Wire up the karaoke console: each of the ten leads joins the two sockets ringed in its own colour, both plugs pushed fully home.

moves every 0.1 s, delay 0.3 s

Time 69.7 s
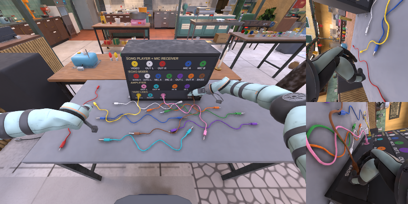C545 R571621380496585553400495500014t514521590i514558591m505537562e599555292 L420605325447584506496505400014t514479590i514442591m505464563e378551264 E500535

R500482465500509500500
R500486459500513500500
R500490458499517501500
R501493465499518501500
R502495472499517500500
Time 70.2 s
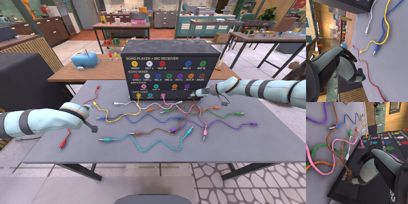C545 R572612367502584554401495511014t514521590i514558591m505537562e610542283 L420605325447584506496505400014t514479590i514442591m505464563e378551264 E500535

R504496478499517500500
R505496483500518500500
R506496485500518500500
R506496485500517500500e496487497
R506495485500517500500e499492496
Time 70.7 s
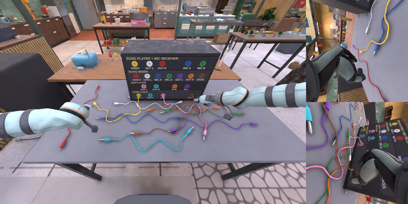C545 R574610351518585550410494543014t514521590i514558591m505537562e616526273 L420605325447584506496505400014t514479590i514442591m505464563e378551264 E500535

R507496484499518499500e501496496
R507496485500518499500
R506496485500518500500e503501497
R506496484500518500500e504503497
R507496484500517500500e504505498
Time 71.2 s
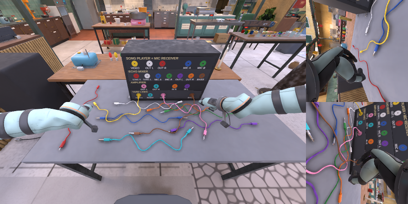C545 R578608343534585540430494571014t514521590i514558591m505537562e615520270 L420605325447584506496505400014t514479590i514442591m505464563e378551264 E500535

R507496485500517500500e504506499
R506496485500518499500e502506502
R506497485500518499500e500507504
R507496486500518500500e500505503
R507496486500518500500e501506503
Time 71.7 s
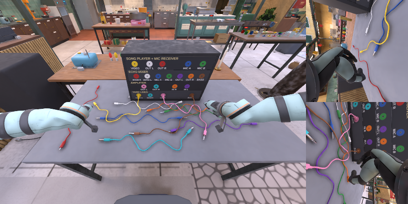C545 R582607334545585527457494590014t514521590i514558591m505537562e618522267 L420605325447584506496505400014t514479590i514442591m505464563e378551264 E500535

R507496485500517500500e501507503
R506496488500514499500e500506504
R504497491500511499500e498502505
R502498494500506500500e497501504
R500498498500502500500e499501502
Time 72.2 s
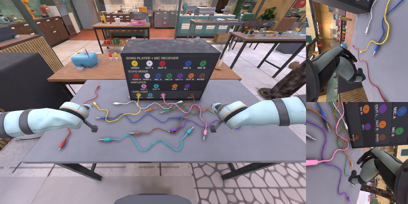C545 R586605326552585511489494599014t514521590i514558591m505537562e619525267 L420605325447584506496505400014t514479590i514442591m505464563e378551264 E500535

hold
hold
hold
hold
hold
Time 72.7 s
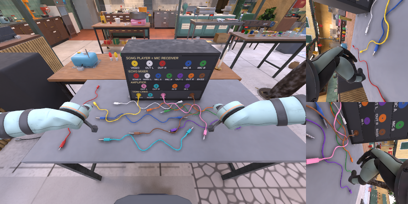C545 R586605324553585506497495600014t514521590i514558591m505537562e619526268 L420605325447584506496505400014t514479590i514442591m505464563e378551264 E500535

R501499500
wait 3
B500498500
B501492500
B502483500
B503474500
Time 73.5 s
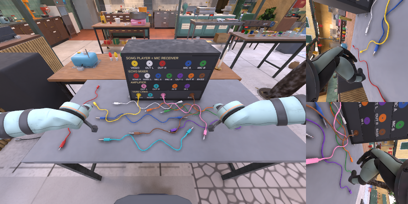C545 R586605324553585506497495600014t514521590i514558591m505537562e619526268 L420605325447584506496505400014t514479590i514442591m505464563e378551264 E500535

B504465500
B504457500
B505450500
B506445500
B506441501
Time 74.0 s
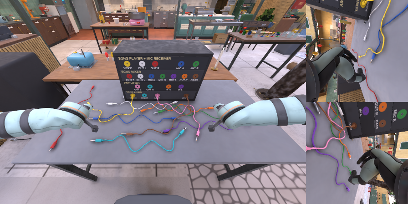C545 R587604325553585506497495600014t514521590i514558591m505537562e618526268 L421605325447585506496505400014t514479590i514442591m505464563e377551264 E500535

B506437501
B507433500
B507432500
B507432500
B507434500
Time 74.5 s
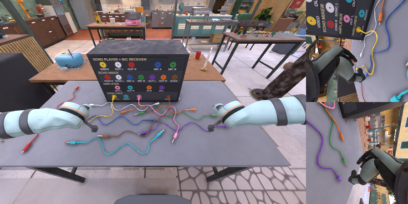C545 R587604324553585506497495600014t514521590i514558591m505537562e616526268 L420605325447585506496505400014t514479590i514442591m505464563e375551264 E500535

B507436500
B506439500
B506444500
B505450500
B504457500
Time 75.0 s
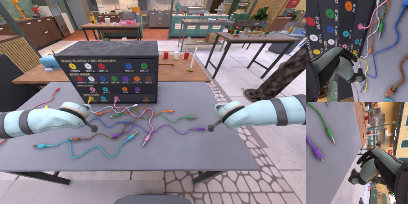C545 R586605324553585506497495600014t514521590i514558591m505537562e615526268 L420605325447584506496505400014t514479590i514442591m505464563e374551263 E500535

B504464500
B503473500
B502481500
B501490500
hold
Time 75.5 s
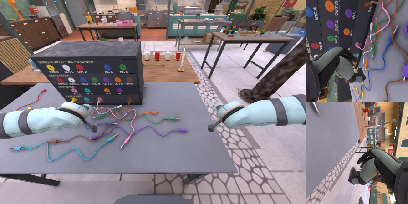C545 R586605324552585506497494600014t514521590i514558591m505537562e616526268 L419605325447584506496505400014t514479590i514442591m505464563e375551264 E500535

hold
hold
hold
hold
L488499494
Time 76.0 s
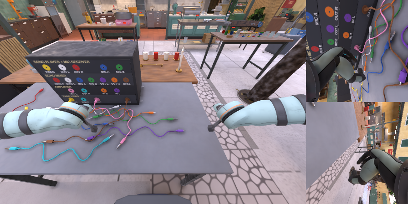C545 R586604324553585506497494600014t514521590i514558591m505537562e619526269 L420605325447584506496505400014t514479590i514442591m505464563e378551264 E500535

L472500488
L461501484500499500500
L455501482
L452501481500499500500
L453502481
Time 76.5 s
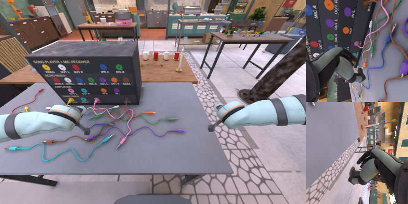C545 R586605324553585506497495600014t514521590i514558591m505537562e619526268 L412605322447584506496505400014t514479590i514442591m505464563e375548257 E500535

L455506482500499500500
L456511483
L460521484500499500500
L467530486
L475529490
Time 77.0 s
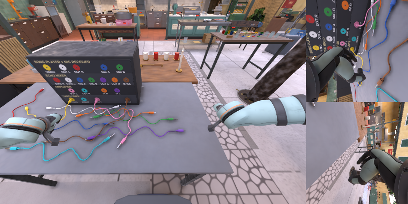C545 R586605325553585506497495600014t514521590i514558591m505537562e619526269 L386609313447585505498505400014t514479590i514442591m505464563e371534236 E500535

L483523493
L492512495
L498502497
hold
hold
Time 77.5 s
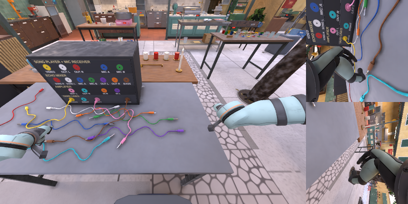C545 R587605325553585506497495600014t514521590i514558591m505537562e619526269 L371623307447585505498505400014t514479590i514442591m505464563e371534233 E500535

hold
hold
L500510499
L500521499500501500500
L500523500
L500519499
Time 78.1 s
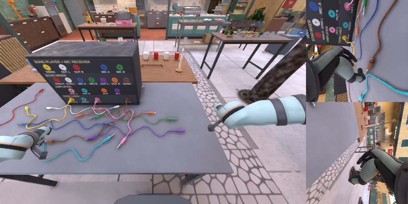C545 R586605325553585506497495600014t514521590i514558591m505537562e619526269 L371624307447585505499505400014t514479590i514442591m505464563e371534233 E500535

L500510499
hold
hold
Lt500497500i500503500
Lt500495500i500505500
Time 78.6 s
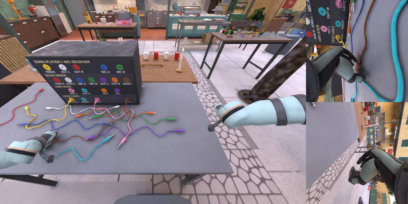C545 R587605325553585506497495600014t514521590i514558591m505537562e619526268 L371634307447585505498505400014t514479590i514442591m505464563e370542237 E500535

hold
Li500505500
Lt500498500i500505500
Li501505500
Lt500498500i501505500
Lt500502500i500501500
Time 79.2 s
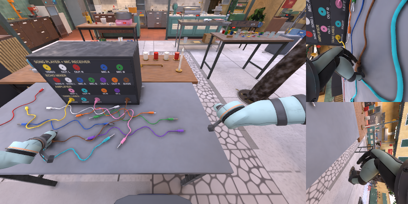C545 R587605325553585506497495600014t514521590i514558591m505537562e619526269 L371634307447585505498505400007t514475590i515447592m505464563e370542237 E500535

Lt500499498i500503498m500500499
Lt501495497i501505496m500500497
Lt501493497i501506496
Lm500500497
Lt501492497i501507497m500500497
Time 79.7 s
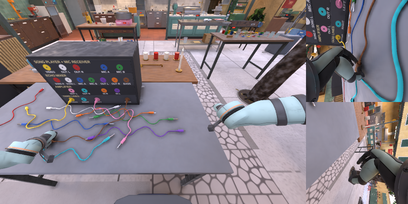C545 R586605325553585506497495600014t514521590i514558591m505537562e619526269 L371633307447585505498505400005t514475590i515451592m505464562e370542237 E500535

hold
Lm500500497
L501496499t501490496i502509495
L501484499t502484492i503514491m500500497
L501470499501501500500t502481489i504517488
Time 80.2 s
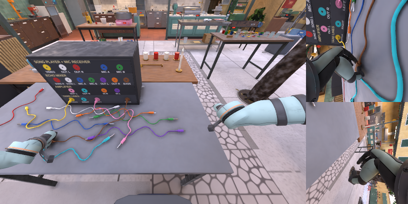C545 R586605325553585506497495600014t514521590i514558591m505537562e619526269 L371633307447585505498505400004t515474590i515451591m505464558e370542237 E500535

L507461502501503500500t502480489i503518488
L516459505500507500500t502484492i503515491m500499498
L527465509500513500500t501488494i502512493
L536473512500517500500t502486492i503514491
L540477514500518500500t502484491i503516490m500499499
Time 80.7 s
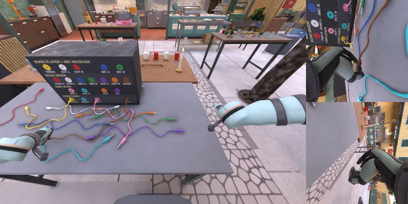C545 R587605325553585506497495600014t514521590i514558591m505537562e619526269 L372623307447585507496506400003t515473590i516451592m505464554e371534233 E500535

L540477514500519500500t502482490i503517488
L540477514500519499500t502480488i504519487
L540477514500519499500
L540477514500519499500
L539478514500519500500
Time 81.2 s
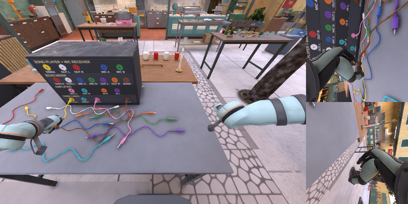C545 R586605325553585506497495600014t514521590i514558591m505537562e619526269 L391608315451584522466505406004t515473591i515451592m505462553e372529231 E500535

L539478515501519500500
L539478515501519500500t503482489i504517487
L539480515500519500500t502484491i503516489e500510522
L539481515500519499500t502486492i503514490
L539484515500519499500t502487493i503512492
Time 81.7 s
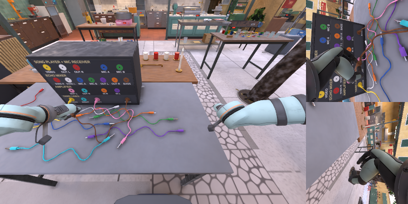C545 R586605325553585506497495600014t514521590i514558591m505537562e619526269 L413596324462585538435505424004t514473591i516451593m505462552e372532236 E500535

L539486516500519500500t501490495i502510494
L540488517501519500500
L539489516501519500500t502488493i503512492
L539490516500518500500t502485492i503514491
L539490517500518500500t502484491i504515489
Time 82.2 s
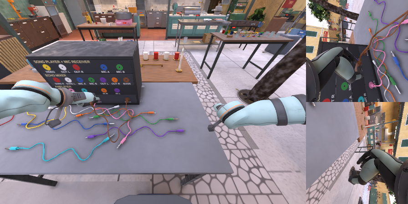C545 R586605325553585506497495600014t514521590i514558591m505537562e619526268 L435587333478585548412505452004t515473591i515452592m505462552e373538250 E500535

L539490517501519499500t502482489i504517488
L537492518501518499500t502480488i504518486
L527496522501513500500
L517501527500508500500
L508504527500504500500
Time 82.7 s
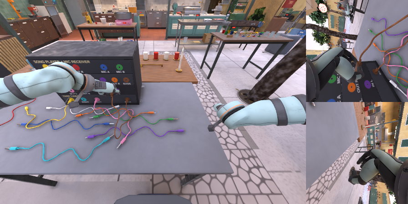C545 R586605324553585506497495600014t514521590i514558591m505537562e619526268 L458582343497585553401505486004t515473591i515452592m505462552e382545269 E500535

L502505523
L499503513
hold
Lt502482489i503517487
Lt502486492i503513491
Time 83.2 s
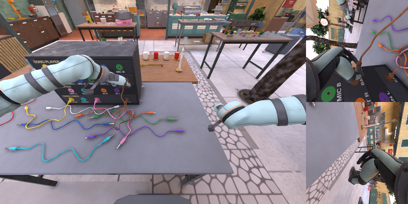C545 R586605324553585506497495600014t514521590i514558591m505537562e619526268 L467583356505585552400505501004t515473591i516452592m505462552e392551282 E500535

Lt501491495i501509494m500500499
hold
hold
Lm500500501
hold
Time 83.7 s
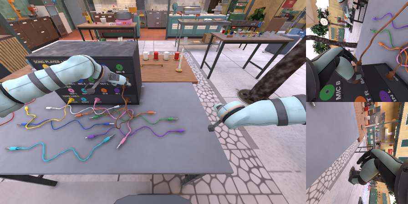C545 R586604324553585506497495600014t514521590i514558591m505537562e619526268 L467584358504585553400505500004t515473591i515452592m505462552e393552283 E500535

L500499501
L500499503
L501499504
L502498505
L501498504
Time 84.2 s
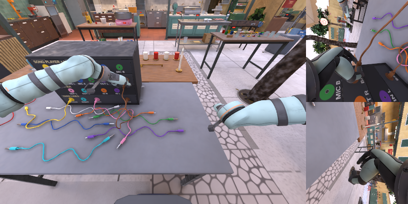C545 R586604324553585506497495600014t514521590i514558591m505537562e619526268 L467584358504585553400505500004t515473590i515452592m505462553e393552283 E500535

L500498503
L499498503
L499498504e504499503
L500498504e504499503
L500498503e504501503
